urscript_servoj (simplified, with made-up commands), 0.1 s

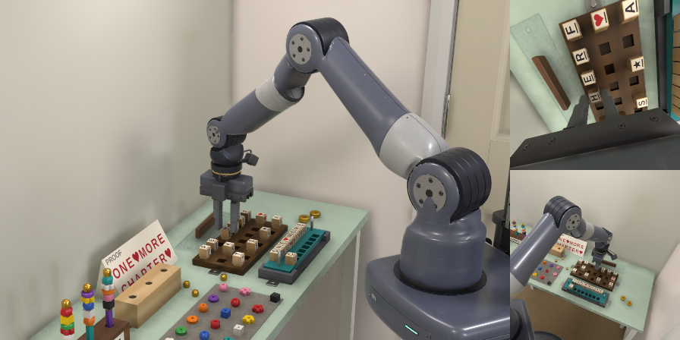R joints 70 63 64 0 53 -111, 254 -524 46, 0 1 -100, -67 75 1, 27. Torso joints 532. Base. Camera 940 1095 836, -40 -85 -35, -91 42 2
servoj([1.2159, 1.1019, 1.1235, -0.0005, 0.9216, -1.9449])
rq_move(193)
set_torso([0.532])
set_base([0.000, 0.000, 0.0000])

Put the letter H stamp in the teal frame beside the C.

servoj([1.2149, 1.1187, 1.1253, -0.0006, 0.8975, -1.9438])
set_base([0.000, 0.000, 0.0004])
